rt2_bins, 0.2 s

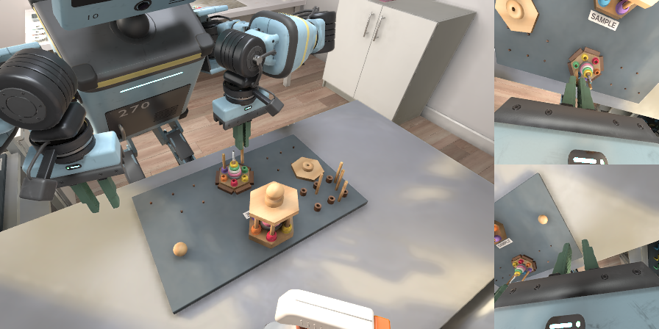R 487 -227 166, 0 0 -100, -34 -94 0, 21. L 464 80 122, 1 0 -100, -4 -100 0, 6. Base. Camera 850 -210 531, -56 44 -71, 62 79 1

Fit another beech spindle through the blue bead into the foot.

0 128 128 128 128 128 128 206 115 123 127 128 128 120 255 128 128 128
